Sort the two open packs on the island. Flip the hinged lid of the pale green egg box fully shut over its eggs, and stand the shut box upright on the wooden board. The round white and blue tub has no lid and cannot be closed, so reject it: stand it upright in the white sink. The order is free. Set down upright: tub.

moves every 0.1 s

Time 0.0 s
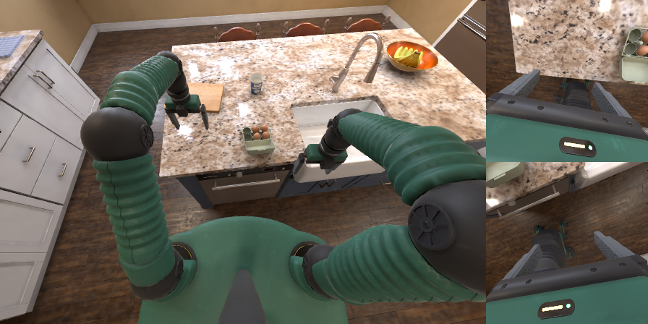C562 R563649315500600500600500499110e550540249 L447645365500600500600500499110e449557289

R500499499 L500499499
R494504503502500500500
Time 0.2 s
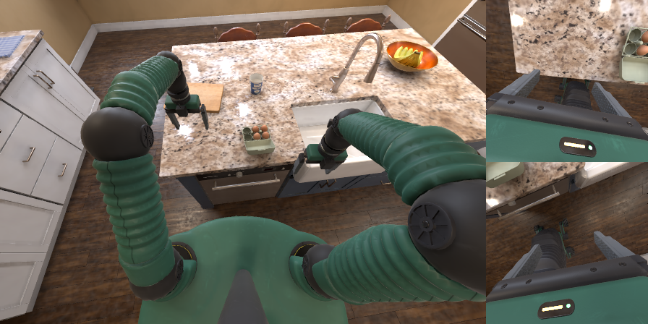C562 R563650315500600500600500499110e550540249 L447645366500600500600500499110e449557289

R486511511504499500500
R476519519507497500500
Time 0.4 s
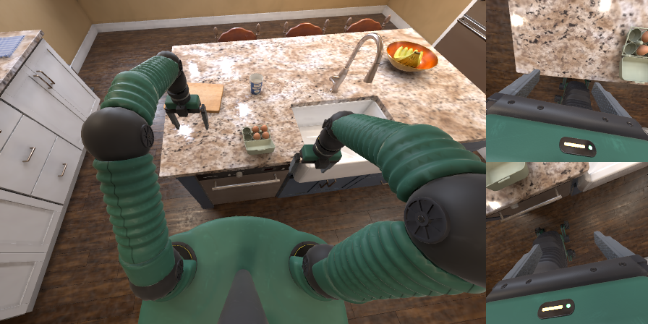C562 R559653318500600503600500500110e550540251 L447645366500600500600500499110e448558290

R468526526509497501500
R464530530511497501500
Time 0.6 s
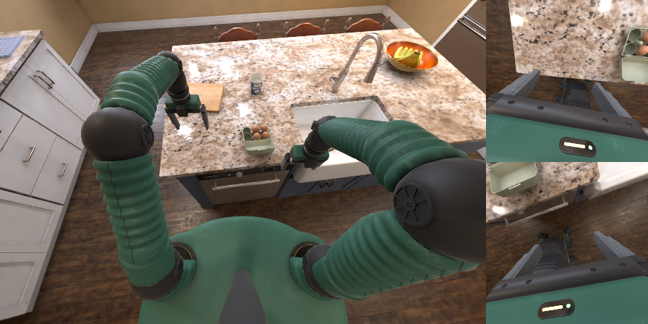C562 R552659324499600510600500502110e549541256 L447645366500600500600500499110e449557289

R462531531512496501500
R462531531512496501500
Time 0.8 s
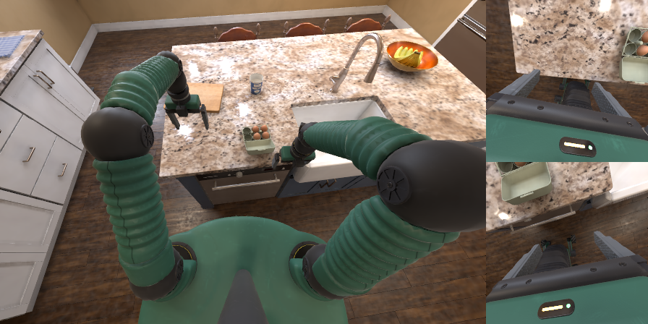C562 R545666331499598518600500505110e548543262 L447645365500600500600500499110e449557289

R462530530512496501500 L500498498
R462529530512497501500
